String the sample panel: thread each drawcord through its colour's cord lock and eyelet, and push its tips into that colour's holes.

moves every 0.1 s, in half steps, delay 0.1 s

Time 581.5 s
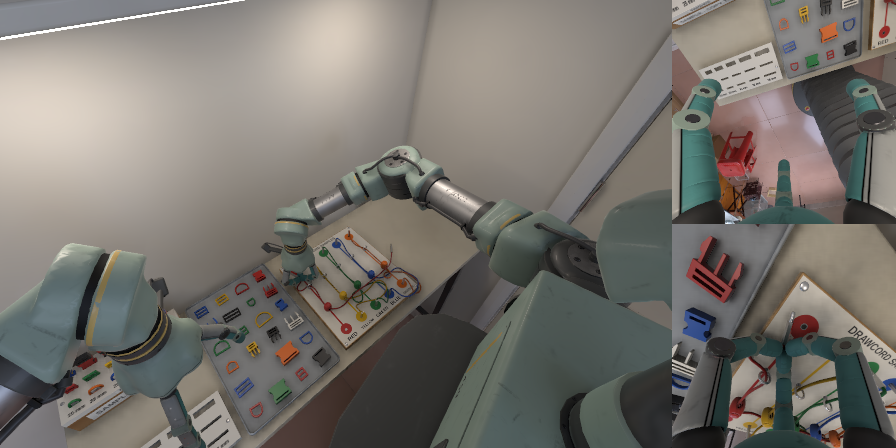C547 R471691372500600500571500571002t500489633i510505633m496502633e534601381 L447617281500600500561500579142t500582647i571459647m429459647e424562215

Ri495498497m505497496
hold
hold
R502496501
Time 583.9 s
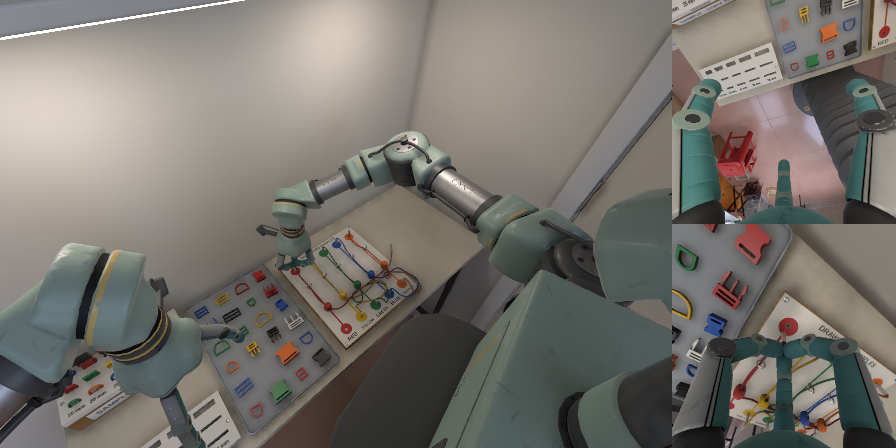C547 R467679376494600502571503571000t500490633i508504632m496503633e537594383 L447617281500600500561500579142t500582647i571459647m429459647e424562215

R500498500500498500500
R495498502499494497500
R489500506499490493500
R483502508498488490500
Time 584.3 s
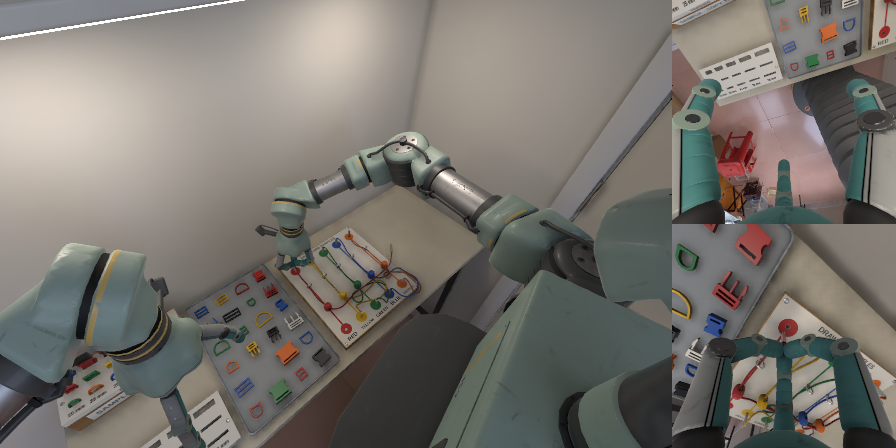C547 R467679377495600502569503572000t500490633i508504632m496503633e536594383 L447617281500600500561500579142t500582647i571459647m429459647e424562215

R481504507498488490500
R487506505498492495500
R497508501499496497500
R511506496499498497500
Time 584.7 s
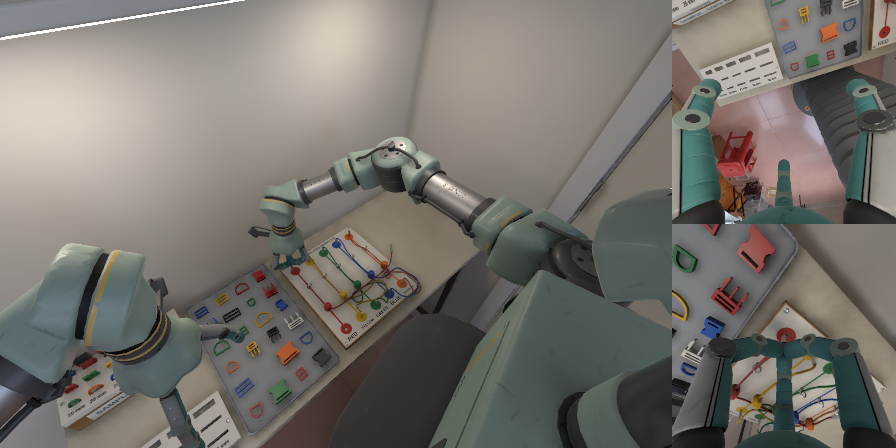C547 R464680378500600500565500576000t500490633i508504632m496503633e530595379 L446617281500600500561500579142t500582647i571459647m429459647e424562215

R519502493500498496500
R524502491500500496500
R525504489501500494500
R525510487499500493500
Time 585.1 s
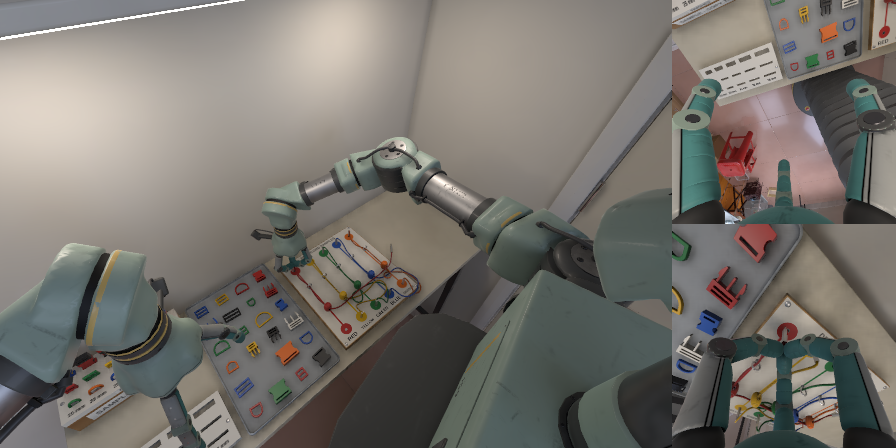C547 R467681377502600500564499577000t500490633i508504632m496503633e531595380 L447617281500600500561500579142t500582647i571459647m429459647e424562215

R523512488497500492500
R519516491497500492500
R516518494499500493500
R511518494499500493500
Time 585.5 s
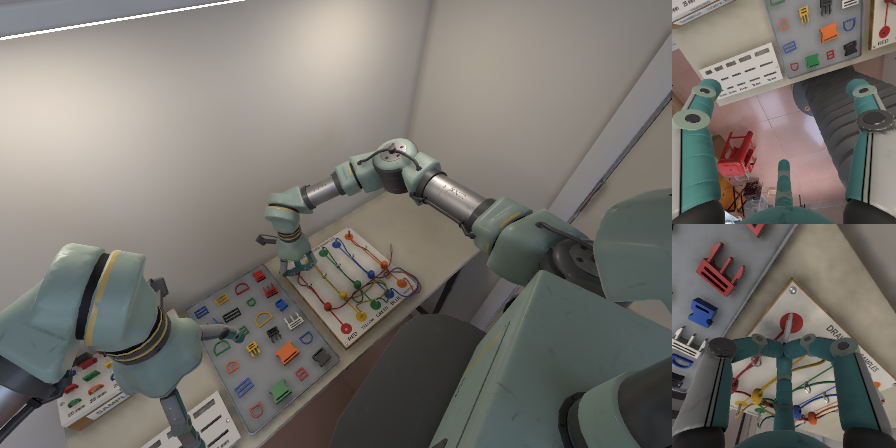C547 R470684375507600498564497577000t500490633i508504632m496503633e531596380 L447617281500600500561500579142t500582647i571459647m429459647e424562215

R506518496499500493500
R501516498
R500516500500500496500
R497514501500500496500
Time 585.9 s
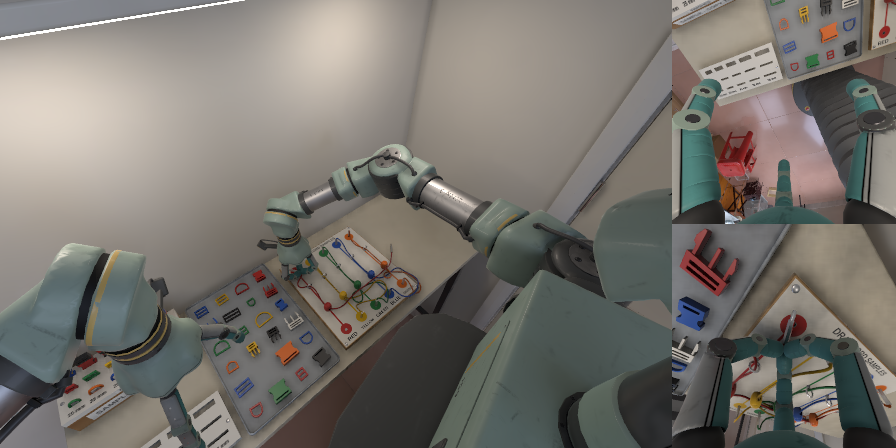C547 R471688375511599498564495577000t500490633i508504632m496503633e529599378 L447617281500600500561500579142t500582647i571459647m429459647e424562215

R497512501500500496500
hold
hold
R503498499
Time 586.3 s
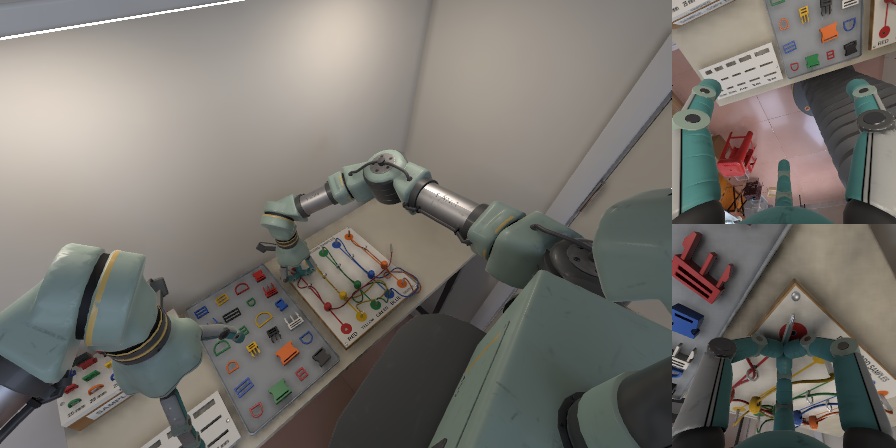C547 R470690375514599497563493577000t500490633i508504632m496503633e526601376 L446617281500600500561500579142t500582647i571459647m429459647e424562215

hold
hold
Rt500503498i497499498
Rt500500499i500500499m500500498
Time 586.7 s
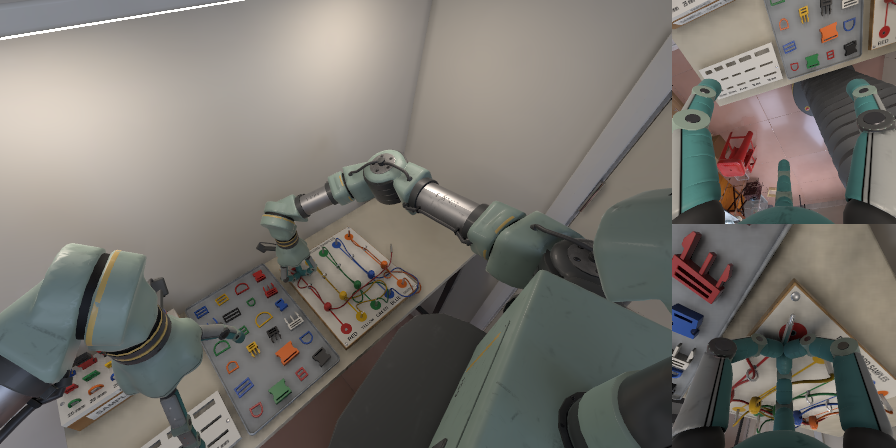C547 R470690375514599497564493577000t500490633i508504632m496503633e526601376 L447617281500600500561500579142t500582647i571459647m429459647e424562215

Rt500496500i504503501m494503500
R503496499t500494500i506504501m491505500
Rm492505500
hold
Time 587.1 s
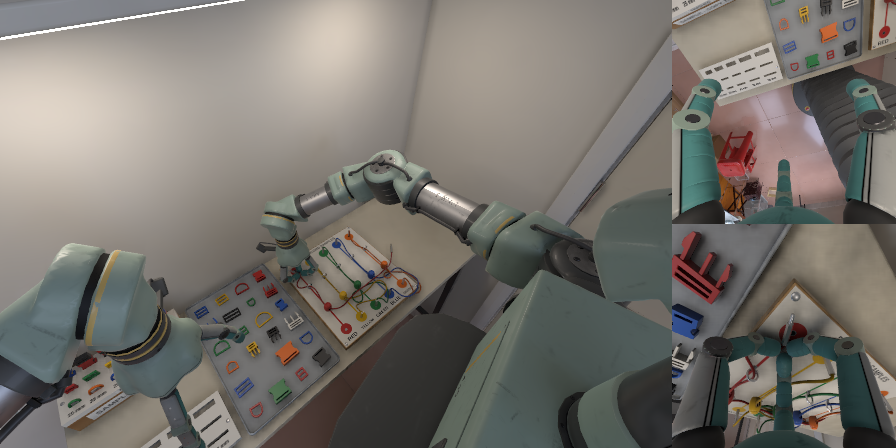C547 R470690375514599497563493577010t500486632i512507632m490506632e526601376 L447617281500600500561500579142t500582647i571459647m429459647e424562215

hold
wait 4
R503500499
hold
R502502501
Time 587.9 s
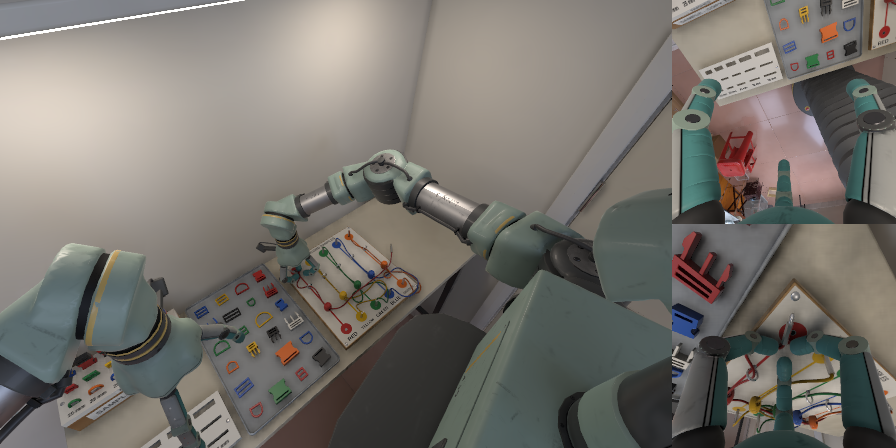C547 R470690375514599497564493577016t500484632i514508633m486508632e526601376 L447617281500600500561500579142t500582647i571459647m429459647e424562215

R502502501
hold
hold
Rt500505500i496498500m504497500
hold
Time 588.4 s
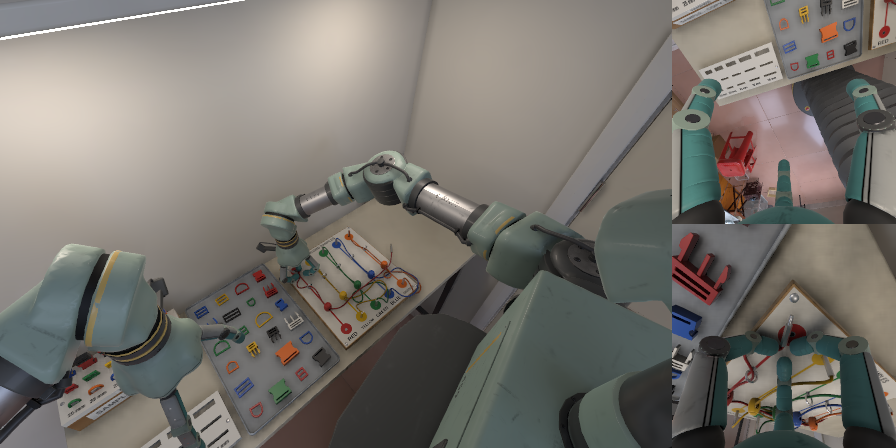C547 R470691376513599498564493577016t500484632i513508632m486508632e526601376 L447617281500600500561500579142t500582647i571459647m429459647e424562215

hold
Rt500504501i497498501m504498500
Rt500504501i497498501m504498500
Rt500504501i497498501
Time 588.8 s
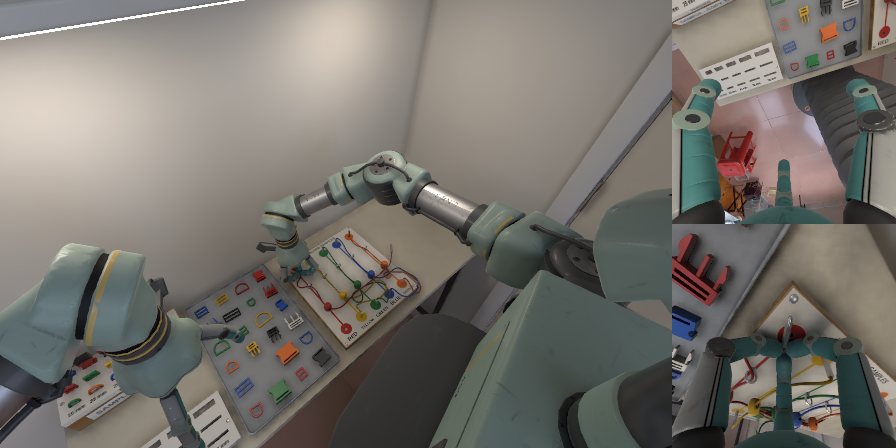C547 R470691376513599498564493577006t500490632i509506632m490506632e526601376 L446617281500600500561500579142t500582647i571459647m429459647e424562215

R505500498t500499500i501500500m504497500
Rm504497500
Rm505497500
Rt500499500m505497500
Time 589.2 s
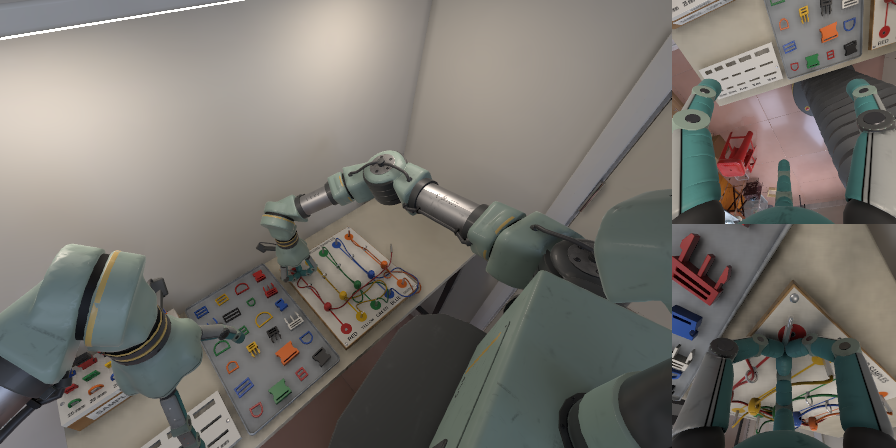C547 R470691376513599498564493577002t500491633i509506633m494503633e526601376 L447617281500600500561500579142t500582647i571459647m429459647e424562215

Rt500501499i498499499m502499498
Rt500504498i495497497m504498496
Rm505498496
Rt500504498
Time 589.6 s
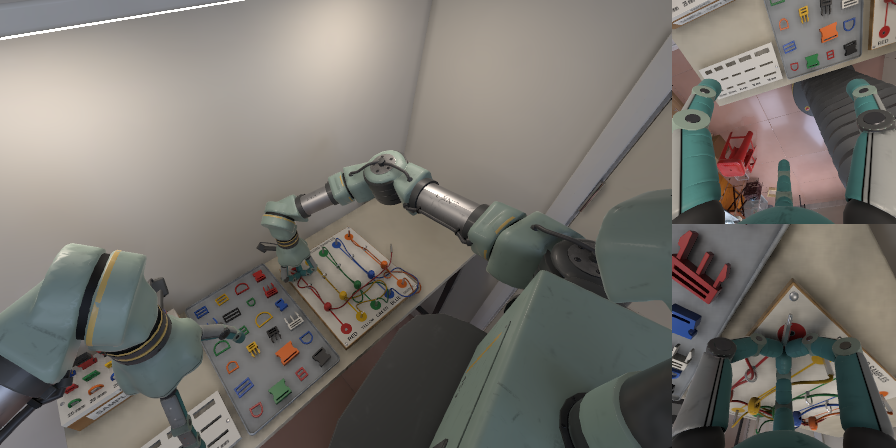C547 R471691376513599497564493577001t500490632i509505632m495503633e526601376 L447617281500600500561500579142t500582647i571459647m429459647e424562215

Rm505497496
hold
hold
hold
R503496499
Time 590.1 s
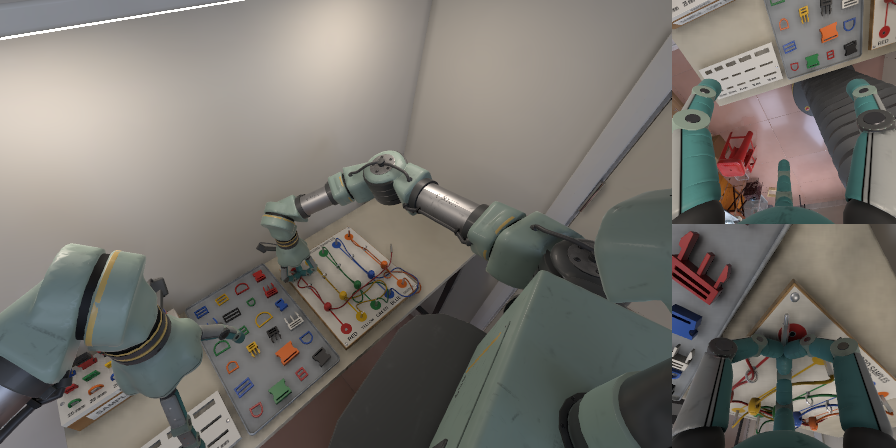C547 R470691376514599497564493577000t500491632i507504631m495503633e526601376 L447617281500600500561500579142t500582647i571459647m429459647e424562215

R503494499
R503490499
R503484499i499499499m504498497
R502472501502500505500t500502499m503498498
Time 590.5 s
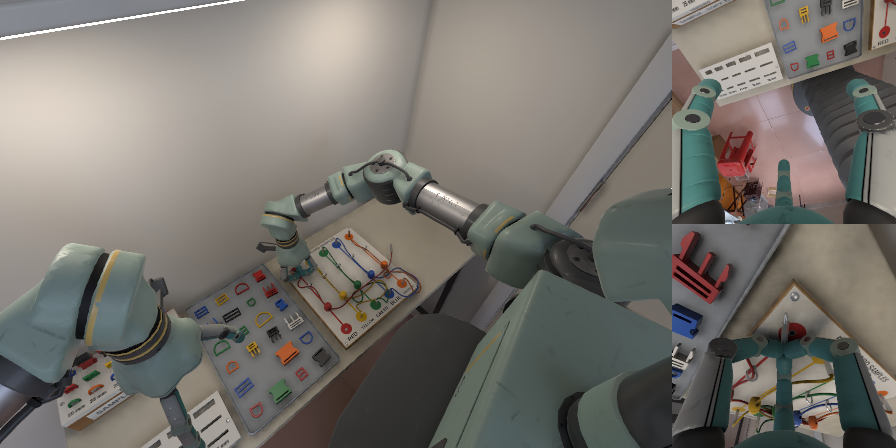C547 R471690376514599497563493577000t500491632i507504631m495503633e526601376 L446617281500600500561500579142t500582647i571459647m429459647e424562215

R500460500502500510500
R497452501502500516500
R496454500503500519500
R492460503505500524500
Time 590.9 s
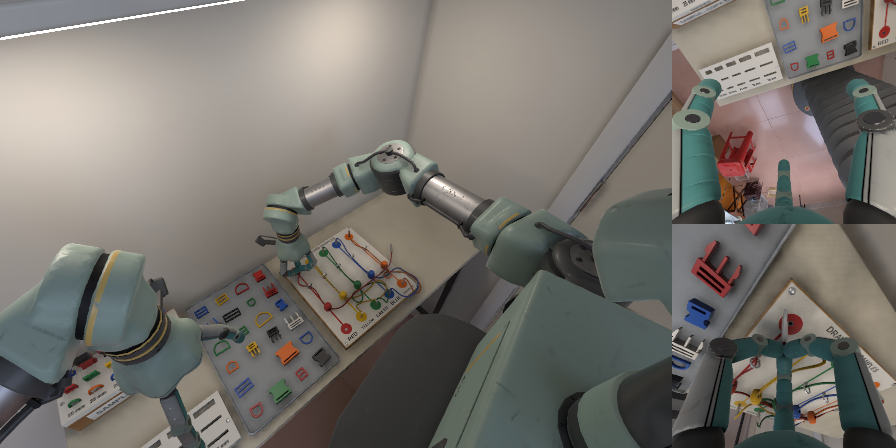C547 R470684376507600499564497577000t500491633i508504631m495504633e530597379 L447617281500600500561500579142t500582647i571459647m429459647e424562215

R490468502504500526500
R495480502503500519500
R497490501
hold
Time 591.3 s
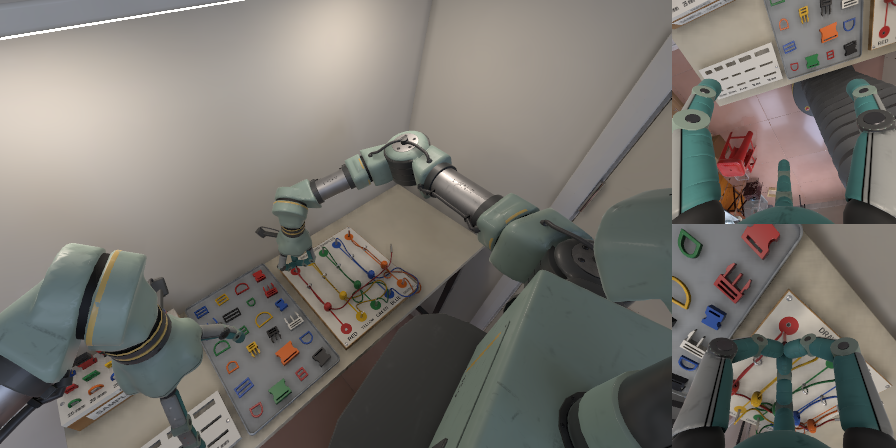C547 R468679377494600501564503577000t500491633i508504631m495504633e537594383 L447617281500600500561500579142t500582647i571459647m429459647e424562215

hold
hold
hold
Rm504497497
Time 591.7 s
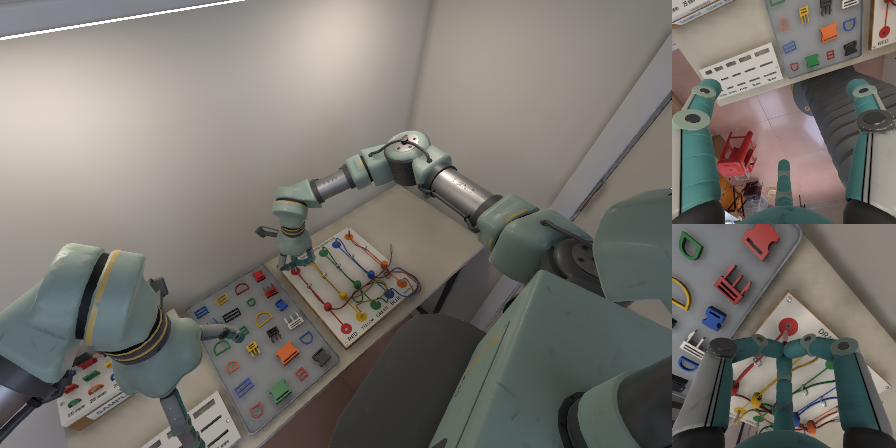C547 R468679377494600501564503577000t500491633i508504631m495504633e537594383 L446617281500600500561500579142t500582647i571459647m429459647e424562215

hold
Rt500503498
Ri498499499
hold
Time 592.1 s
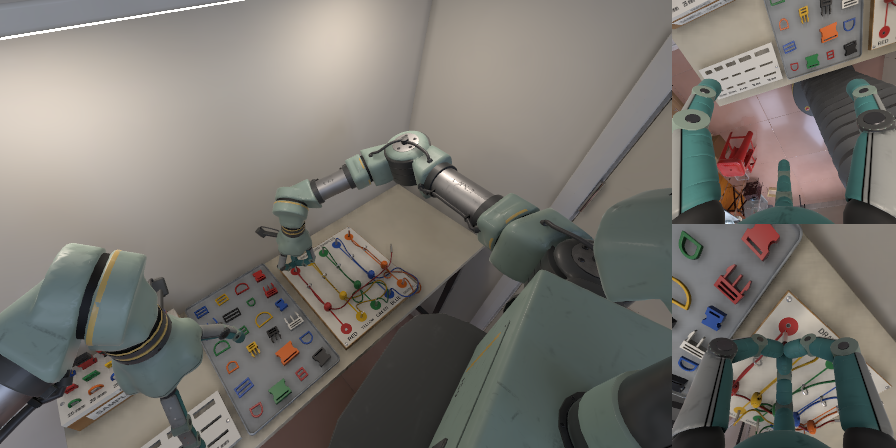C547 R468679377494600501564503577000t500491633i508504631m495503633e537594383 L447617281500600500561500579142t500582647i571459647m429459647e424562215

hold
hold
R495498502
R489498506
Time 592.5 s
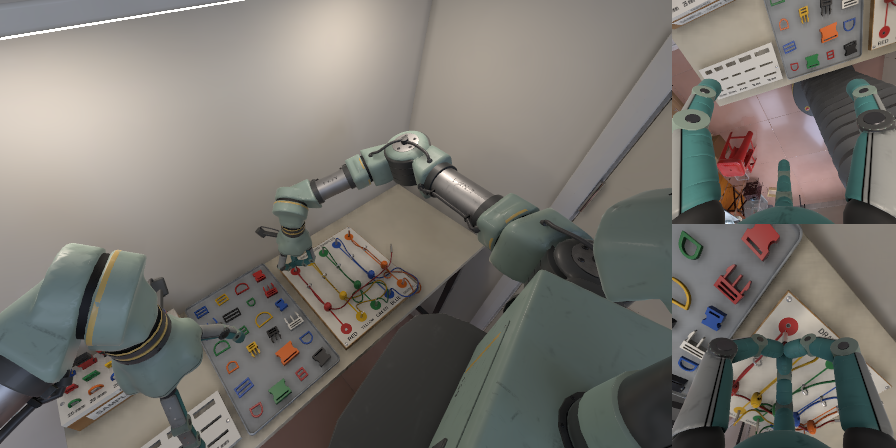C547 R468679377494600501564503577000t500491633i508504631m495503633e537594383 L447617281500600500561500579142t500582647i571459647m429459647e424562215

R483500508501502498500i497499498
R483504508m505497496
R489508504
R497510501
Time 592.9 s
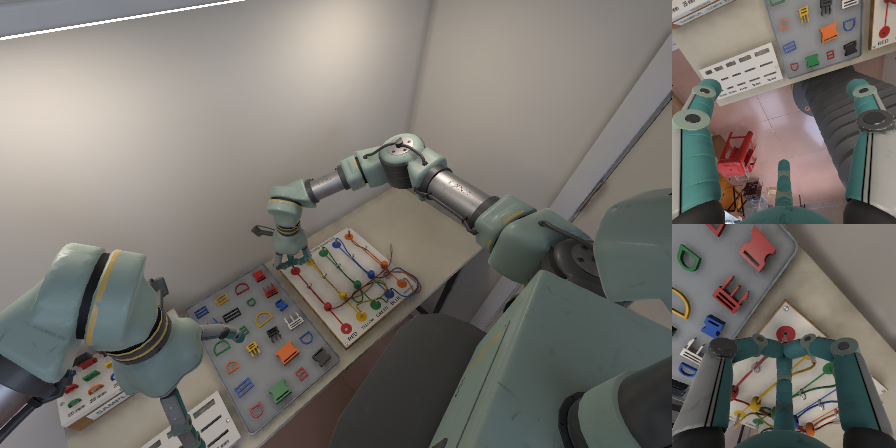C547 R464680378495600501564503577000t500491633i508504631m495503633e534594382 L447617281500600500561500579142t500582647i571459647m429459647e424562215

R508506493500508500500
R515502487500516500500
R519502482500524500500
R520504480500526500500t500504498
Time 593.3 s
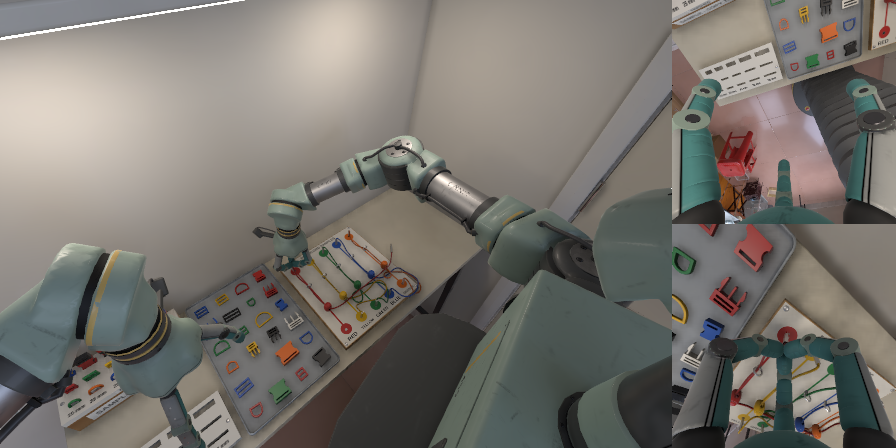C547 R465681377495600501569502572000t500491632i508504631m495504633e534596382 L447617281500600500561500579142t500582647i571459647m429459647e424562215

R520508480500528500500
R517512481500528500500
R514516484500528500500m505496496
R509518489500528500500
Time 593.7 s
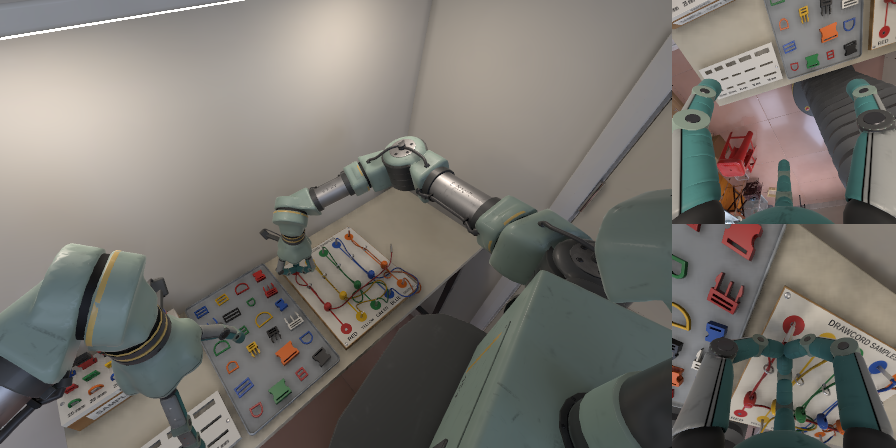C547 R468683374495600502580503559000t500492633i508504631m495504633e536597383 L447617281500600500561500579142t500582647i571459647m429459647e424562215

R504520495500526500500
R500520500500524500500i497498498
R497520507500516500500
R494520513
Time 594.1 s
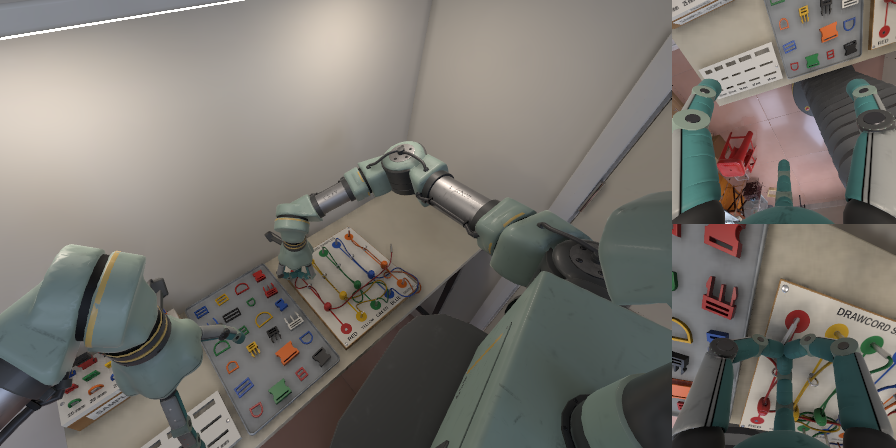C547 R469686372496600503589503546000t500492632i508504631m495504633e536599382 L447617281500600500561500579142t500582647i571459647m429459647e424562215

R490522522
R489522530
R487518538i497499499
R488508517
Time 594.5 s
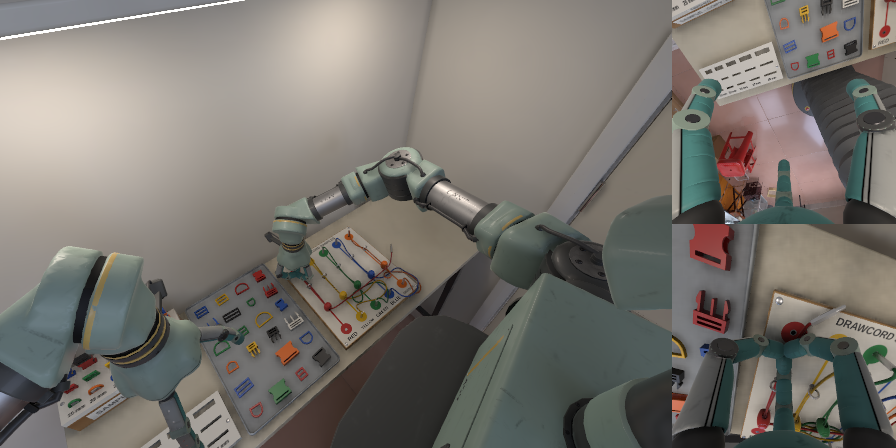C547 R467690375496600503590502544000t500492632i508503631m495503633e534602381 L446617281500600500561500579142t500582647i571459647m429459647e424562215

R493496506
hold
hold
hold
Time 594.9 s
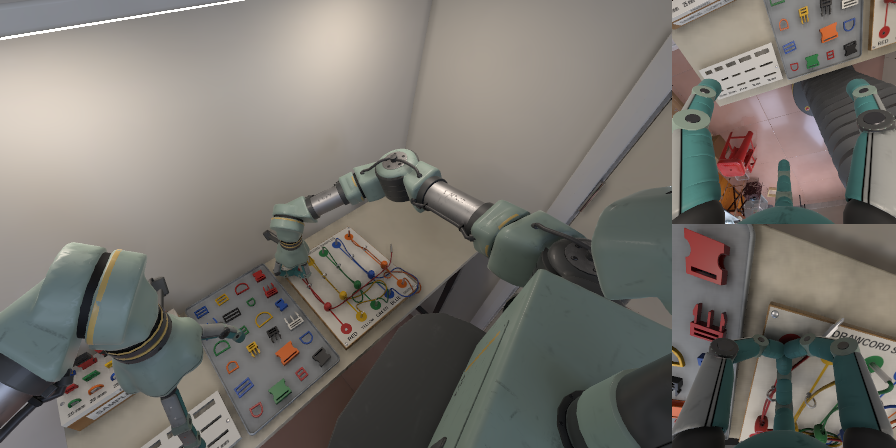C547 R466690376496600503590502544000t500492632i508504631m495503633e533603380 L447617281500600500561500579142t500582647i571459647m429459647e424562215

Rt500501499i498500500m503498498
hold
hold
Rt500501499i499500499m502498498
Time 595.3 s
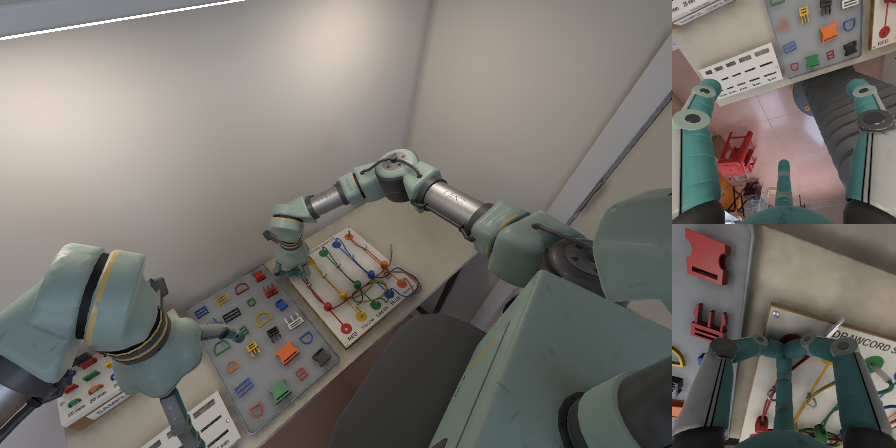C547 R466690376496600503590502544000t500491632i508504632m495503633e533603380 L446617281500600500561500579142t500582647i571459647m429459647e424562215

R503496499t500498500i502502500m498501499
Rt500494500i505504500m493504499
Rt500493500i506504501m492504499
Rm493504500
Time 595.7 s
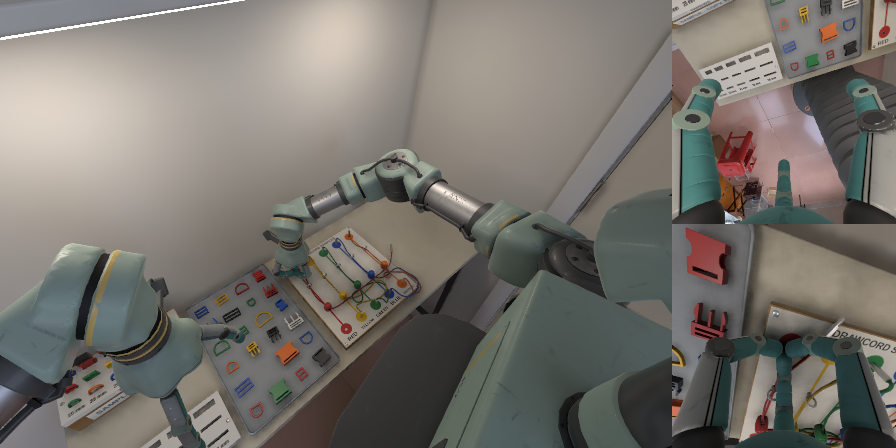C547 R466690376496600503590502544007t500488632i510506632m491505632e533603380 L447617281500600500561500579142t500582647i571459647m429459647e424562215

hold
hold
hold
hold
R503478499
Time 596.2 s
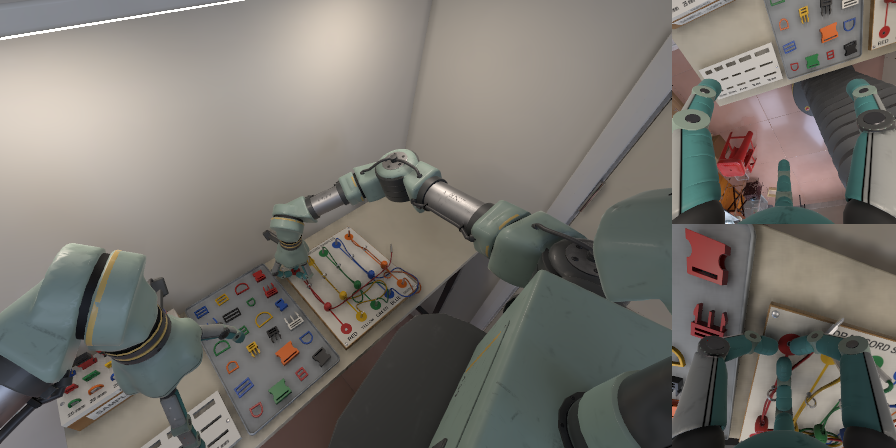C547 R466690376496600503590502544016t500484632i514508633m486508632e533603380 L447617281500600500561500579142t500582647i571459647m429459647e424562215

R504460500500494500500
R511450500499478497500
R520458500498458495500
R522472499497452492500
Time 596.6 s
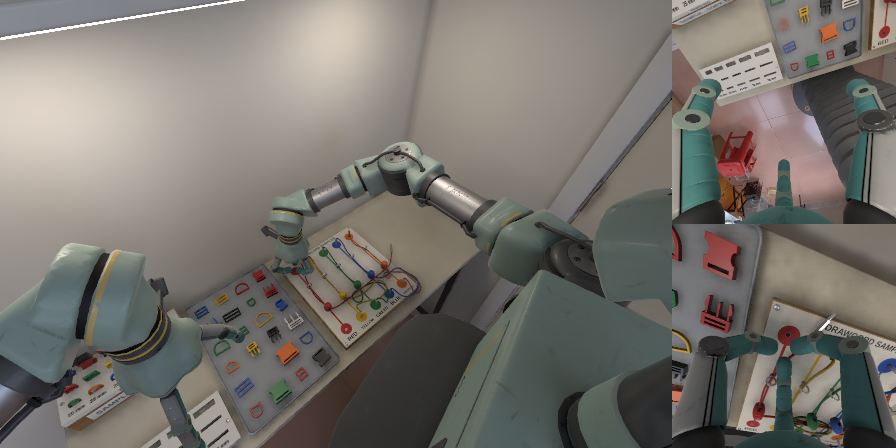C547 R467684377496600502586502551017t500484632i514508633m486508632e534599381 L447617281500600500561500579142t500582647i571459647m429459647e424562215

R519480502496456494500
R513490501498472495500
R508494501499486497500
hold
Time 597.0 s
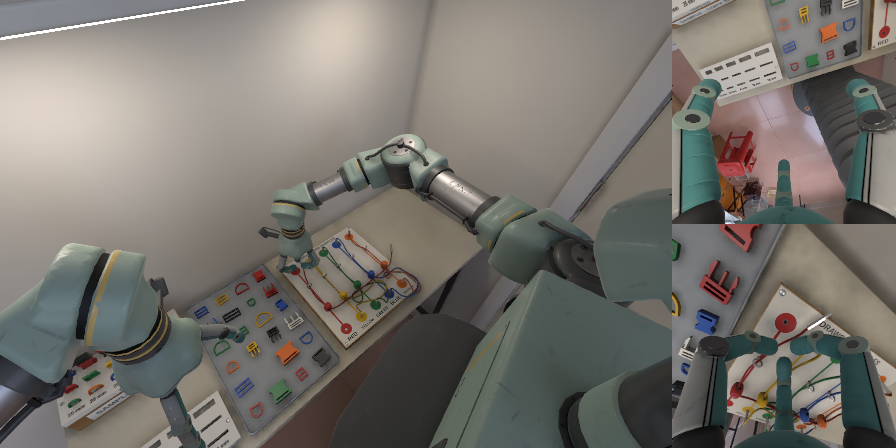C547 R470681377500600500571500570017t500484632i514508633m486508632e535595382 L447617281500600500561500579142t500582647i571459647m429459647e424562215

hold
R501496498
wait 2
R506512511503520503500
R510526526506540507500
R512538536508554510500
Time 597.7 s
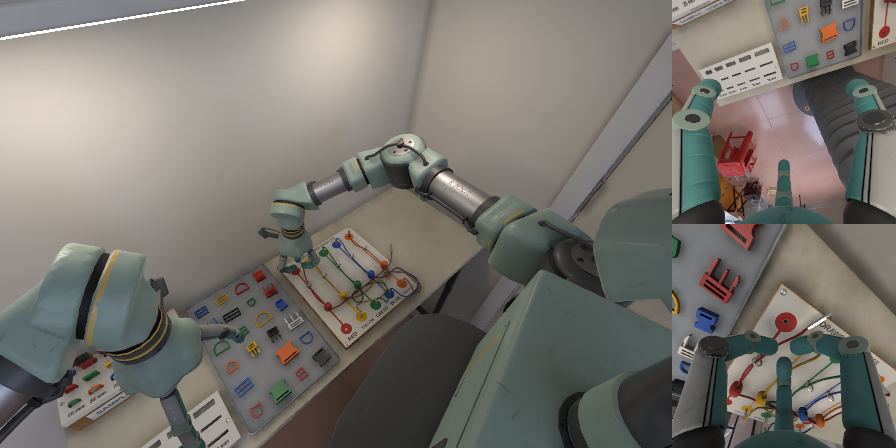C547 R470682377500600501572500569017t500484632i514508633m486508632e535595382 L447617281500600500561500579142t500582647i571459647m429459647e424562215

R510536535508552510500
R509534524506538507500
R505526513504520506500
R503516503
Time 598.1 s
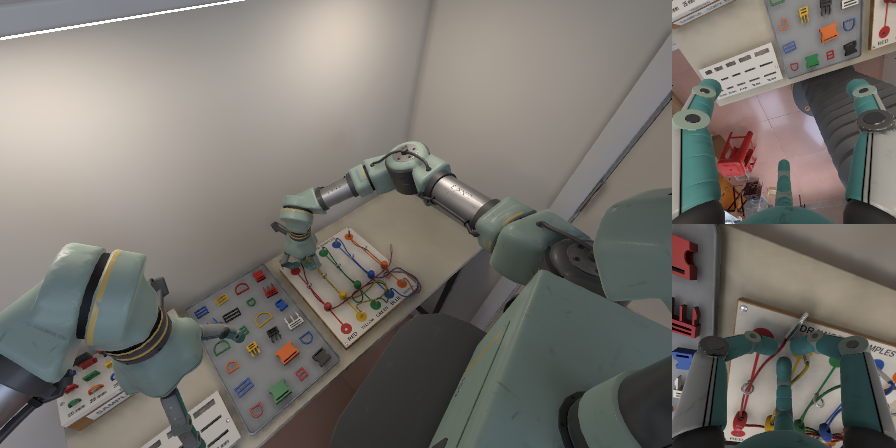C547 R471689384495600506590502544017t500484632i514508633m486508632e539601383 L447617281500600500561500579142t500582647i571459647m429459647e424562215

hold
R503500499500500500500m500500501
hold
hold
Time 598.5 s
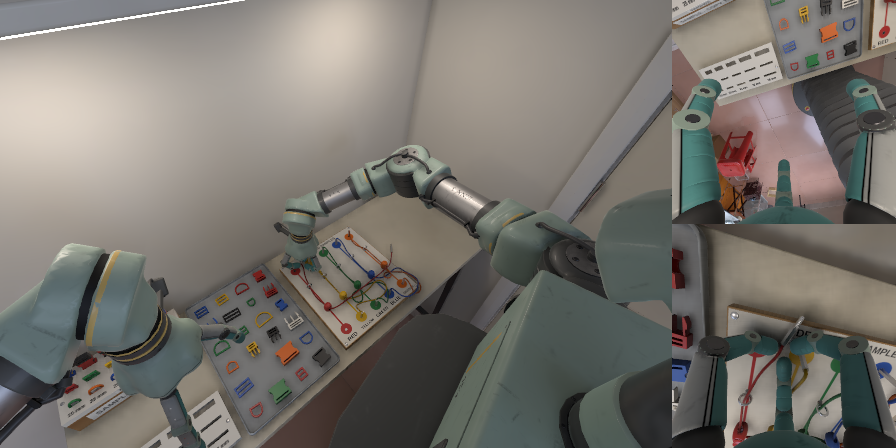C547 R471691384494600507591503541016t500484632i514508633m486508632e539602383 L447617281500600500561500579142t500582647i571459647m429459647e424562215

Rt500504500i496498500m502499501
Rt500505500m503498501
Rt500505500i496498500m503498501
Rt500504500i496497500m503498501
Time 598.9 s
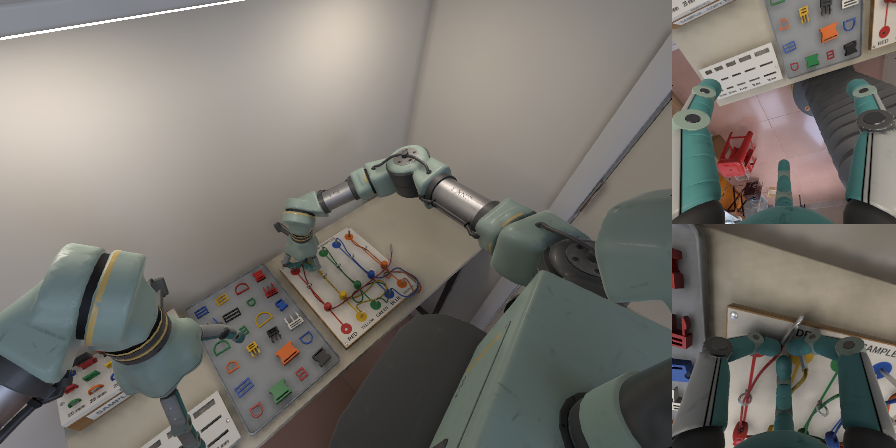C547 R471691384494600507591503541010t500488632i511507633m489506632e539602383 L447617281500600500561500579142t500582647i571459647m429459647e424562215

Rt500504500i496497500m503498501
Rt500504500i496497500m503498501
Rt500505500i499500500m504498501
Rt500505500m504498501
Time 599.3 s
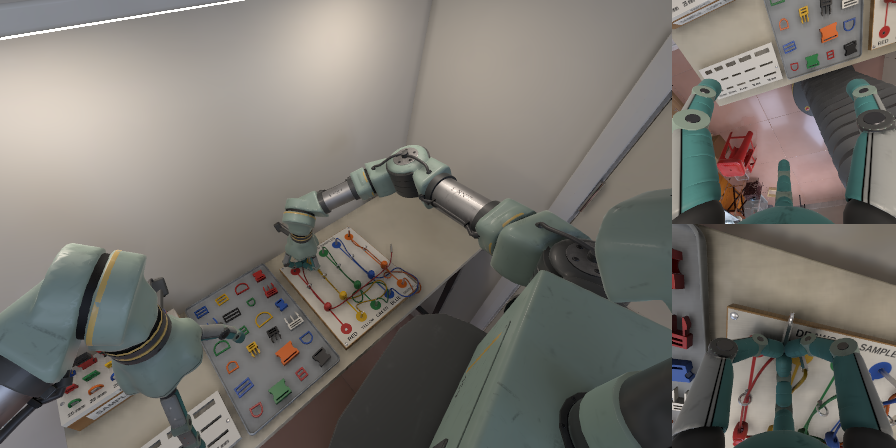C547 R471691384494600507591503541002t500491633i508505633m492504632e539602383 L447617281500600500561500579142t500582647i571459647m429459647e424562215

Rt500506499i501500499m505497500
Rt500502499i499498499m501499499
Rt500504497i495496497m504497496
Rt500505496i493495496m506496495
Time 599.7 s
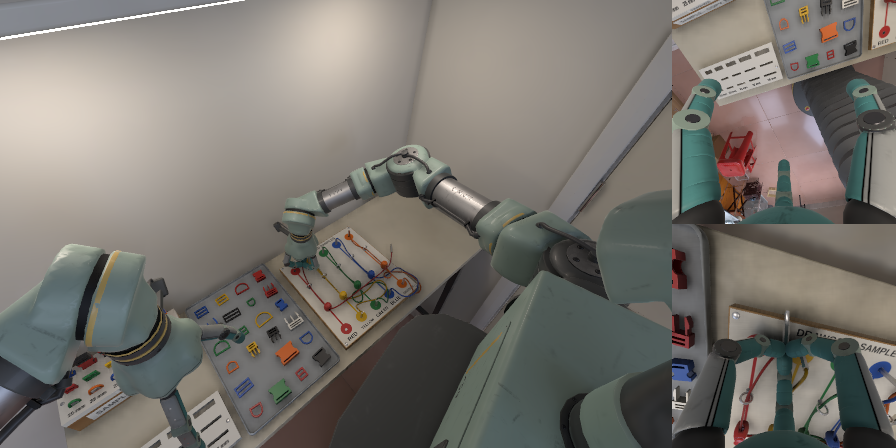C547 R471690384494600507591503541001t500493634i508505633m493505634e539602383 L447617281500600500561500579142t500582647i571459647m429459647e424562215

hold
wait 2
R503500499
R503496499
R503492499
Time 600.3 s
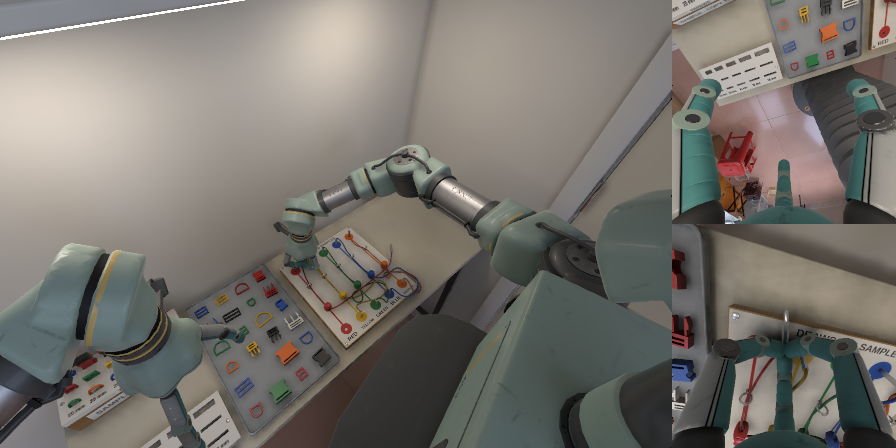C547 R471691384494600507591503541000t500493634i508505633m493505633e539602383 L447617281500600500561500579142t500582647i571459647m429459647e424562215

R503484497
R503470497t500504497i496497497m505497497
R502454496m504497497
R499448493502492501500
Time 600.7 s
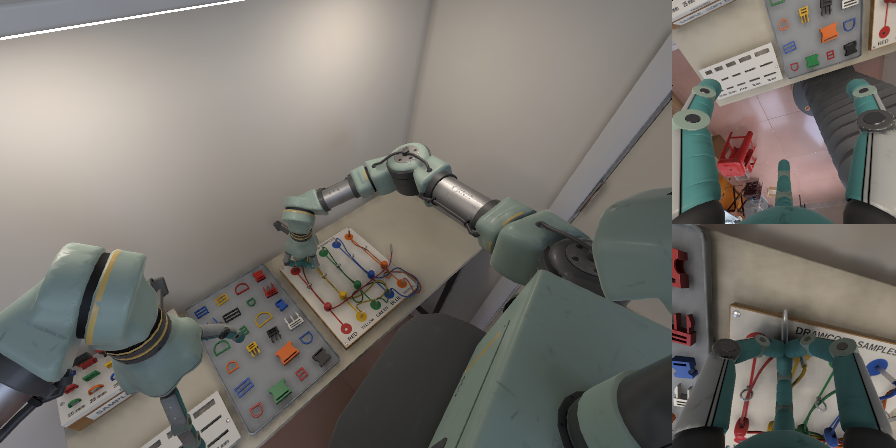C547 R471689384494600507591503541000t500493634i508505633m493505634e540601384 L447617281500600500561500579142t500582647i571459647m429459647e424562215

R495452487500484500500
R491466476498470499500
R485478469496458498500
R483486464496454498500
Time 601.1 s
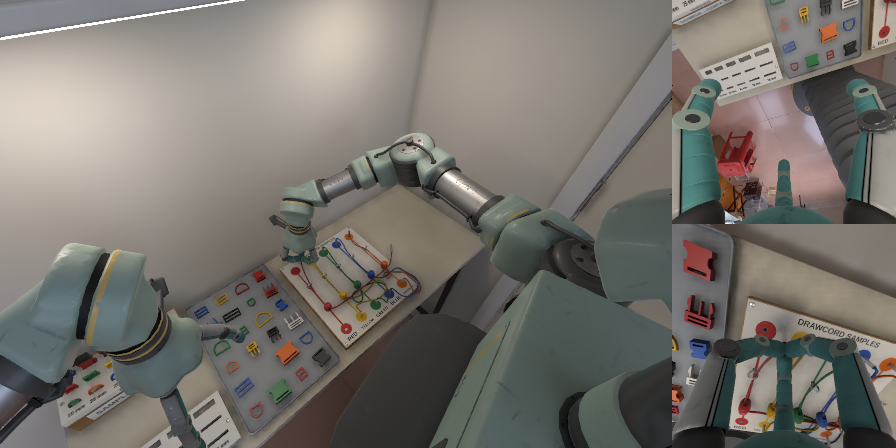C547 R470681382493600506587503549000t500493634i508504633m493504634e540595385 L447617281500600500561500579142t500582647i571459647m429459647e424562215

R484488467496456498500
R491492476496472498500
R499494488498486499500
hold
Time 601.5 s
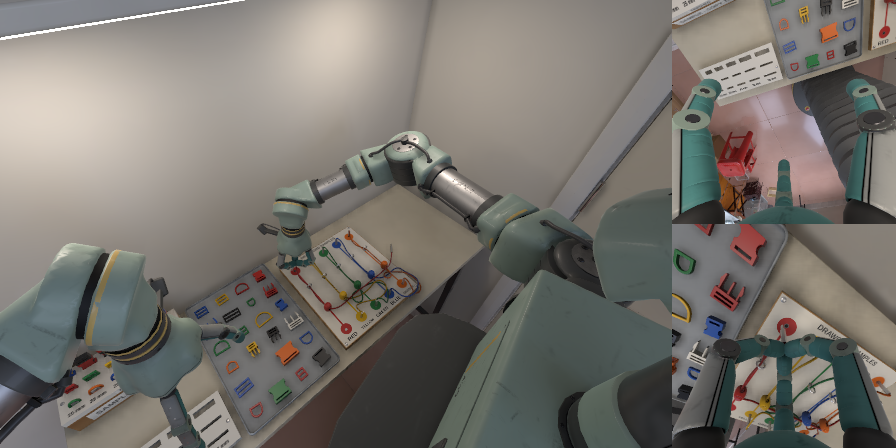C547 R467679377493600502572503570000t500493634i507505633m493504634e537594383 L446617281500600500561500579142t500582647i571459647m429459647e424562215

hold
hold
hold
hold
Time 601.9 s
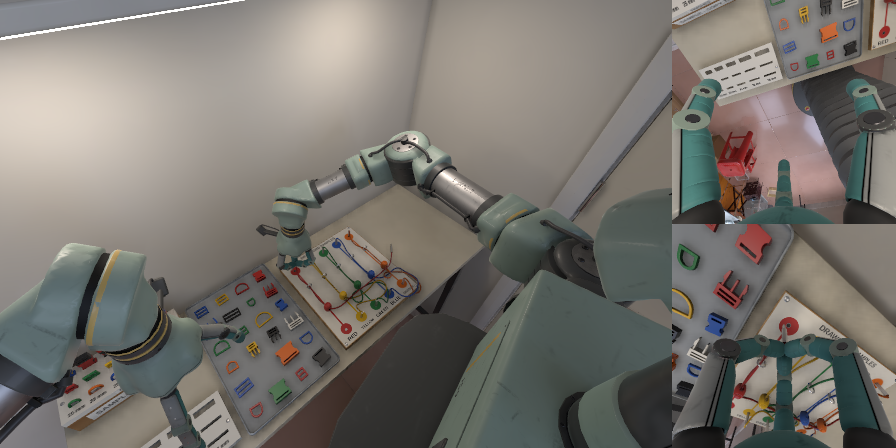C547 R467679376494600502570503571000t500493634i507505633m493504634e537594383 L447617281500600500561500579142t500582647i571459647m429459647e424562215

hold
Rm505497496
Ri495497497
hold
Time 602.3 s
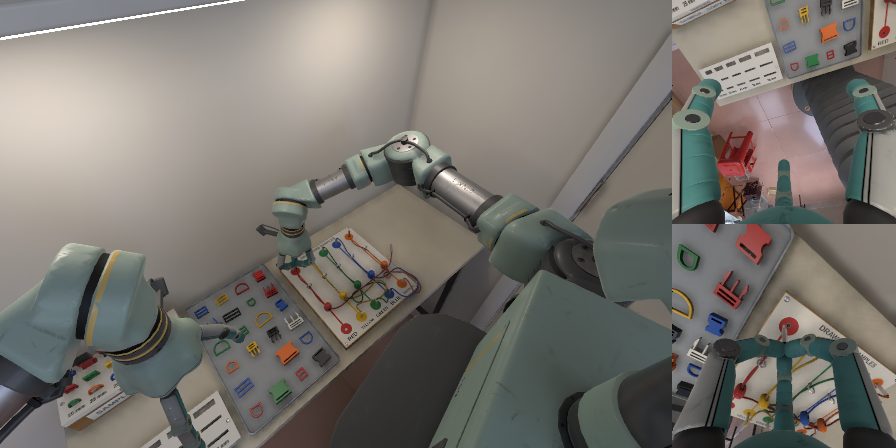C547 R467679376494600502571503571000t500493634i507505633m493504634e537594383 L447617281500600500561500579142t500582647i571459647m429459647e424562215

hold
R504504502
R506508505
R508512506t500505496
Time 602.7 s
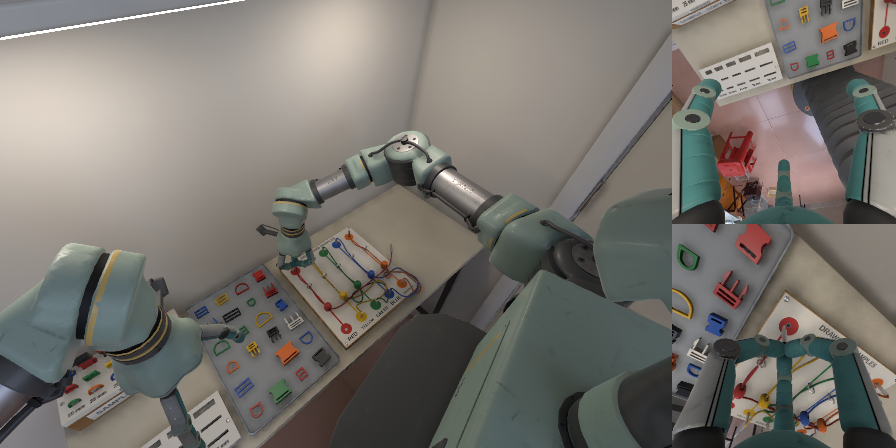C547 R467679376494600502571503571000t500493634i507505633m493504634e537594383 L447617281500600500561500579142t500582647i571459647m429459647e424562215

R508510506m505496496
hold
R504502502
Ri495497496
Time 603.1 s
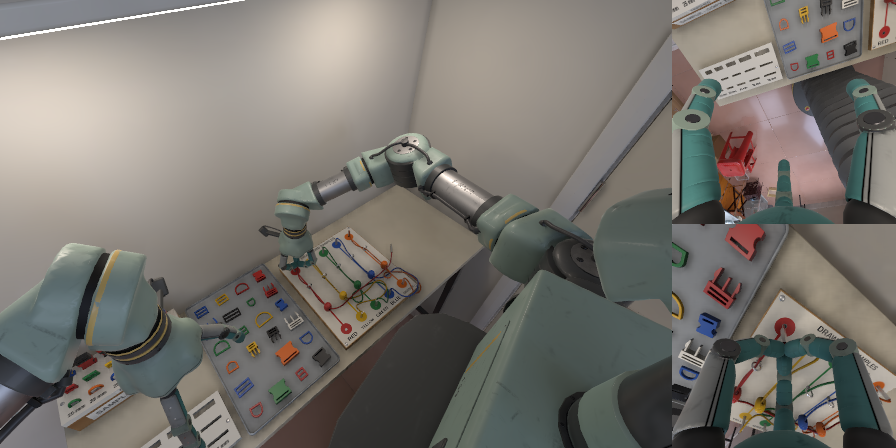C547 R469681378494600502571503571000t500493634i507505633m493504634e538595384 L447617281500600500561500579142t500582647i571459647m429459647e424562215

hold
hold
Rm506496495
Ri494496496
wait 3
R499498497
hold
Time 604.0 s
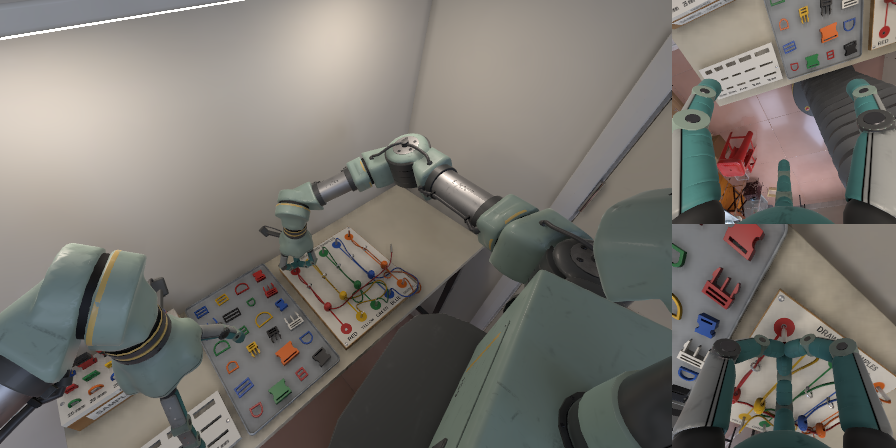C547 R468681378494600502571503571000t500493634i507504633m493504634e538596384 L447617281500600500561500579142t500582647i571459647m429459647e424562215

hold
R503500499
hold
R502500501
R502500501
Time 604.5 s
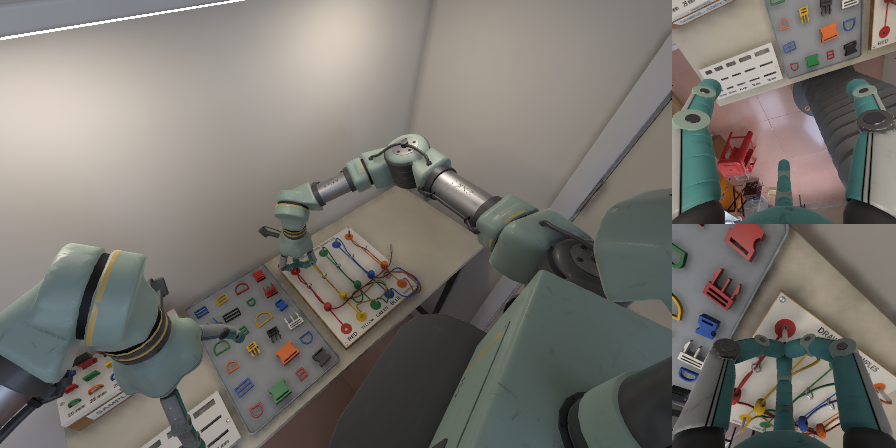C547 R468682378494600502571503571000t500493634i507504633m493504634e537596383 L447617281500600500561500579142t500582647i571459647m429459647e424562215

R503502499
hold
hold
hold
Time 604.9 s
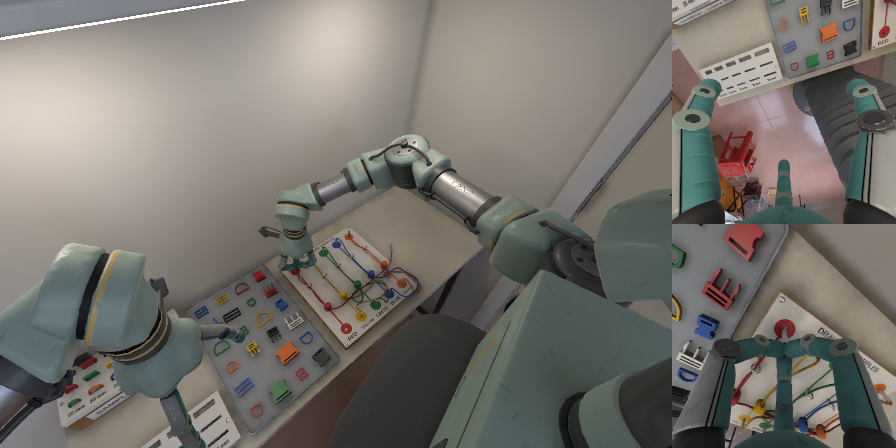C547 R468682378493600502571503571000t500493634i507504633m493504633e537596383 L447617281500600500561500579142t500582647i571459647m429459647e424562215

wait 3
R498500499499500497500
R496502500499500493500
R493504501498500490500
R493506501498500490500
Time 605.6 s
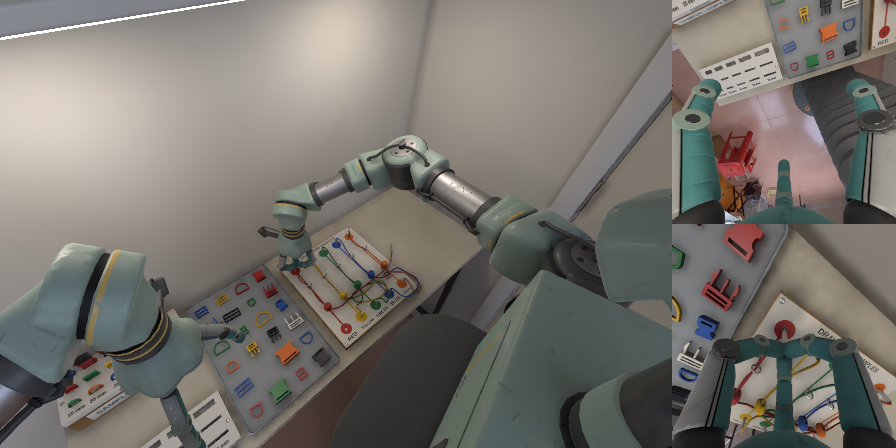C547 R468682378496600501571502571000t500493634i507504633m493504633e536596383 L447617281500600500561500579142t500582647i571459647m429459647e424562215

R496508500m506496496
R498510499
R503512497
R505514498
